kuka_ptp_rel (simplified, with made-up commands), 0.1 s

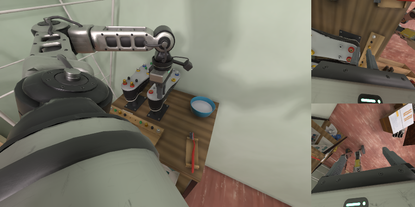R joints -27 136 23 117 -57 63 -140, 379 -270 263, 0 0 -100, 0 -100 0, 110. L joints 66 93 -67 123 -90 89 155, 315 396 198, 0 0 -100, -82 -57 -1, 20. Torso joints 473. Base. Head 58 44. Camera 84 69 530, 38 61 -69, 85 -53 0

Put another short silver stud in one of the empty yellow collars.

L: PTP_REL {A1 -2.24, A2 0.26, A3 -1.98, A4 2.64, A5 -2.62, A6 -3.35, A7 1.63}
